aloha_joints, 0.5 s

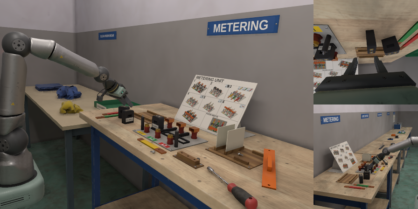R joints 41 1 41 115 14 21 -18, 579 19 114, 70 9 -71, -13 99 0, 50. Torso joints 362. Base. Camera -48 -1096 385, 58 79 -21, 81 -59 4
[0.711, 0.014, 0.713, 1.999, 0.239, 0.366, -0.321, 0.45, 0.362, 0.000, 0.000, 0.000]

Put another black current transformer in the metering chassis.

[0.685, -0.010, 0.727, 2.017, 0.221, 0.360, -0.272, 0.45, 0.362, 0.000, 0.000, 0.000]
